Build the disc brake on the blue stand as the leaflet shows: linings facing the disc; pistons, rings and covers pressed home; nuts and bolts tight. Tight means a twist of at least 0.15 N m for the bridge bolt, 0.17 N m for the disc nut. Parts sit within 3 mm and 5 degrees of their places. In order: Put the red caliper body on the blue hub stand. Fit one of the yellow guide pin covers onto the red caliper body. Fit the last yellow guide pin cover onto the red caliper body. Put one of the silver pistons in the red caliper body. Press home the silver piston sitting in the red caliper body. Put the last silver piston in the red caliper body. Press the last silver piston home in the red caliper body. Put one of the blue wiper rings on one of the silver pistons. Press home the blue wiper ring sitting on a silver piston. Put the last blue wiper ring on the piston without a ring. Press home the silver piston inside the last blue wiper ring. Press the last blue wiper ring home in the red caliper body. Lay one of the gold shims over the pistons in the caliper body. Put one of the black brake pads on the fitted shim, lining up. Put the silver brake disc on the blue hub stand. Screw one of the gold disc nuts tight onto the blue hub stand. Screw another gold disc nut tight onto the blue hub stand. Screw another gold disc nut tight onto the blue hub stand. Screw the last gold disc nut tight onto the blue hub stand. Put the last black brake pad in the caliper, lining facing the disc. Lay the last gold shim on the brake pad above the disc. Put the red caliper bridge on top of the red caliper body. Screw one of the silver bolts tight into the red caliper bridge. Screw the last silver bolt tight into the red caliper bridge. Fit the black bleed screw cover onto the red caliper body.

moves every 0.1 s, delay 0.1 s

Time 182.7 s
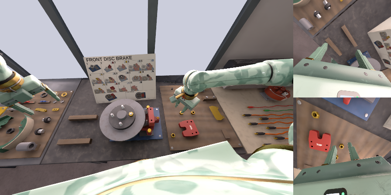C554 R550627320499600500432499574036e614545300 L391594306500600500573500569089e366537237 E488554

R517531503501481499500
R506526501501492500500
R501512500
hold
hold
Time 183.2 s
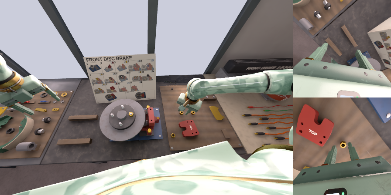C554 R557638321500600500416500554036e617550296 L391594306500600500573500569089e366537237 E488554

hold
R500500500
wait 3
R500505502500499500500
R501510504
R501513503500499500500
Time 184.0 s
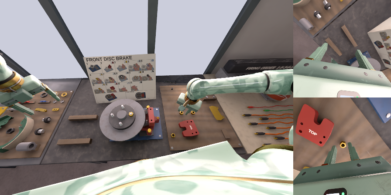C554 R557639321500600500416500554036e617551296 L391594306500600500573500569089e366537237 E488554

R501513502
R501509501
R500504500
R500501500
hold
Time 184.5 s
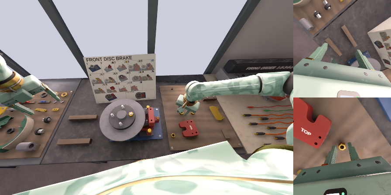C554 R557644322500600500415500553036e615553297 L391594306500600500573500569089e366537237 E488554

hold
R500499499500500500464
hold
hold
R500500500
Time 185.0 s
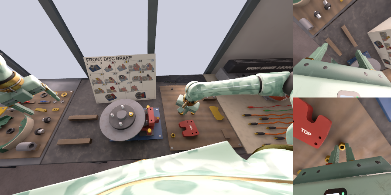C554 R557644322500600500415500553020e615553297 L391594306500600500573500569089e366537237 E488554

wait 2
R499485500500499500500e502490500
R497470499500498500500
R491463498500494500500
R482465496500488500500
R466469494500478500500
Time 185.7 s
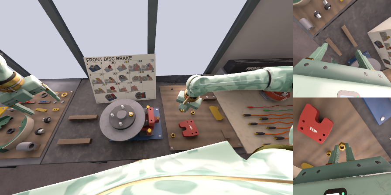C554 R555635322500600500413500549020e616548297 L391594306500600500573500569089e366537238 E488554

R453474492500469500500
R445478490500464500500
R442479490500462500500
R442480490500462500500
R443481490500463501500e446491525
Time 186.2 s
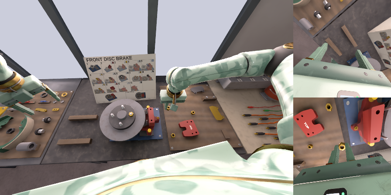C554 R531621318500600500400501496020e600544311 L391594306499600500573500569089e366537237 E488554

R443481490500463501500
R442480490500462501500
R442481490500462501500
R443481490500463501500
R443480490500463501500
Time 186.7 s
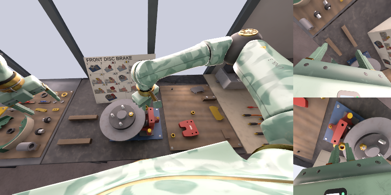C554 R497610313501600500431501428020e570540321 L391594306499600500573500569089e366537238 E488554

R442480491500463501500
R442481491500462501500
R443483491500463501500
R448493491500466501500
R456506492500472501500
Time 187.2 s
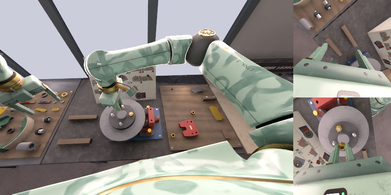C554 R469601308501600500486500401020e541540319 L391594306499600500573500569089e366537238 E488554

R473521496500483501500
R489529499501493501500
R499521501
R502508501
hold
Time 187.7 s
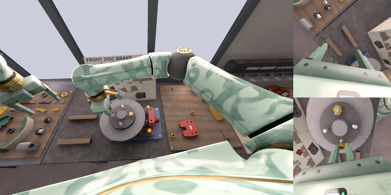C554 R456610306501600500514500401020e528550314 L391594306500600500573500569089e366537237 E488554

hold
hold
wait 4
R501500501
hold
hold
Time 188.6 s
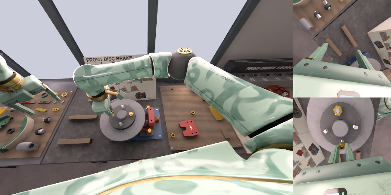C554 R457610306501600500514500401020e529550315 L391594306500600500573500569089e366537238 E488554

R500499499
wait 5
R500500499
hold
hold
hold
R500503499500499500500
R501507498
R501509499
R501509500
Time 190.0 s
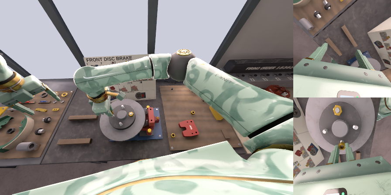C554 R457611306501600500515500401020e529551314 L391594306500600500573500569089e366537238 E488554

R500511499
R500511499500504500500
R500506499500523500500
R501502499499544499500
R501502499499555499500
